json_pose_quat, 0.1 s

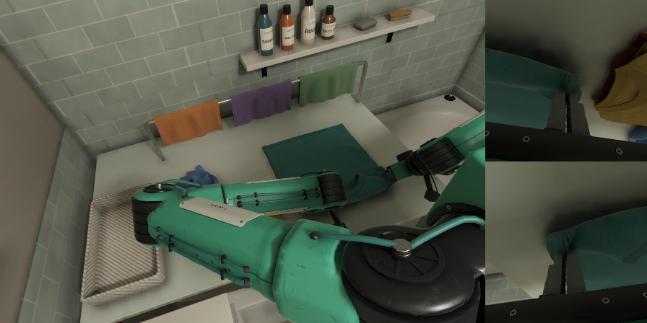R 454 -144 81, 46 0 -89, 0 100 0, 4. L 447 149 88, 44 0 -90, 1 100 0, 4. Base. Camera 32 381 820, 66 -10 -74, -28 -95 -13
{"right": {"position": [0.454, -0.144, 0.081], "rotation": [0.238, -0.001, 0.971, -0.002], "gripper": 0.004}, "left": {"position": [0.447, 0.149, 0.088], "rotation": [0.224, 0.003, 0.975, -0.002], "gripper": 0.004}, "base": [0.000, 0.000, 0.000]}

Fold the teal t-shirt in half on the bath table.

{"right": {"position": [0.429, -0.144, 0.055], "rotation": [0.210, -0.005, 0.978, -0.003], "gripper": 0.002}, "left": {"position": [0.421, 0.148, 0.062], "rotation": [0.197, 0.003, 0.980, -0.001]}}
